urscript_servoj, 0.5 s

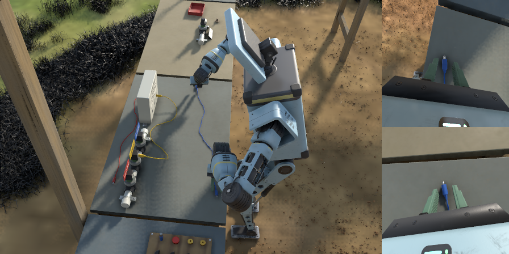R joints 83 65 -95 116 -137 96 137, 403 -436 37, 12 -56 -82, -98 -20 -1, 34. L joints 67 65 -89 143 -135 111 170, 239 345 39, 1 48 -88, 100 -1 0, 34. Torso joints 472. Base. Camera 287 1363 1540, 6 -69 -73, -99 -10 1
servoj([1.4501, 1.1288, -1.6533, 2.0246, -2.3947, 1.6730, 2.3909]) # right
rq_move(175) # right
servoj([1.1619, 1.1316, -1.5576, 2.4945, -2.3568, 1.9302, 2.9609]) # left
rq_move(175) # left
set_torso([0.472])
set_base([0.000, 0.000, 0.0000])

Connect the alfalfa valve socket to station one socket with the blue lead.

servoj([1.4379, 1.1209, -1.6575, 2.0036, -2.4087, 1.6558, 2.3863]) # right
servoj([1.1513, 1.1274, -1.5649, 2.4806, -2.3726, 1.9179, 2.9553]) # left
